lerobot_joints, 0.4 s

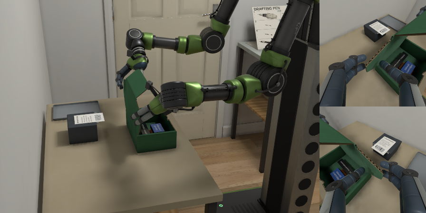R joints 11 15 83 60 -106 26, 621 -141 168, 54 54 -64, 72 -69 2, 34, tips 0 -26 145, 12 25 146, -12 24 146. L joints 12 15 82 60 -107 26, 620 152 167, 54 -54 -64, -72 -69 -2, 30, tips 0 24 145, 12 -23 147, -12 -24 147. Torso joints 718. Base. Camera 836 1302 754, -22 -88 -42, -97 24 0
{"right_j1.pos": 10.9, "right_j2.pos": 14.9, "right_j3.pos": 82.5, "right_j4.pos": 60.4, "right_j5.pos": -105.9, "right_j6.pos": 26.5, "right_grip.pos": 27, "right_thumb_x.pos": 0.0, "right_thumb_y.pos": -26.3, "right_thumb_z.pos": 145.0, "right_index_x.pos": 11.5, "right_index_y.pos": 24.8, "right_index_z.pos": 146.2, "right_middle_x.pos": -11.5, "right_middle_y.pos": 24.5, "right_middle_z.pos": 146.2, "left_j1.pos": 12.3, "left_j2.pos": 15.0, "left_j3.pos": 82.2, "left_j4.pos": 60.3, "left_j5.pos": -107.0, "left_j6.pos": 25.5, "left_grip.pos": 24, "left_thumb_x.pos": 0.0, "left_thumb_y.pos": 23.8, "left_thumb_z.pos": 145.2, "left_index_x.pos": 11.5, "left_index_y.pos": -23.1, "left_index_z.pos": 146.7, "left_middle_x.pos": -11.5, "left_middle_y.pos": -23.9, "left_middle_z.pos": 146.6, "t1.pos": 718.1, "forward.pos": 0.0, "left.pos": 0.0, "turn_left.pos": 0.0}

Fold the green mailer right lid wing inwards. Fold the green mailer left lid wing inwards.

{"right_j1.pos": 10.7, "right_j2.pos": 14.0, "right_j3.pos": 83.6, "right_j4.pos": 60.5, "right_j5.pos": -104.7, "right_j6.pos": 27.5, "right_grip.pos": 20, "right_thumb_x.pos": 0.0, "right_thumb_y.pos": -22.3, "right_thumb_z.pos": 145.0, "right_index_x.pos": 11.5, "right_index_y.pos": 20.9, "right_index_z.pos": 146.2, "right_middle_x.pos": -11.5, "right_middle_y.pos": 20.4, "right_middle_z.pos": 146.2, "left_j1.pos": 12.2, "left_j2.pos": 14.2, "left_j3.pos": 83.7, "left_j4.pos": 60.4, "left_j5.pos": -106.1, "left_j6.pos": 27.4, "left_grip.pos": 18, "left_thumb_x.pos": 0.0, "left_thumb_y.pos": 20.3, "left_thumb_z.pos": 145.5, "left_index_x.pos": 11.5, "left_index_y.pos": -18.4, "left_index_z.pos": 146.9, "left_middle_x.pos": -11.5, "left_middle_y.pos": -19.7, "left_middle_z.pos": 146.8, "t1.pos": 718.1, "forward.pos": 0.0, "left.pos": 0.0, "turn_left.pos": 0.0}
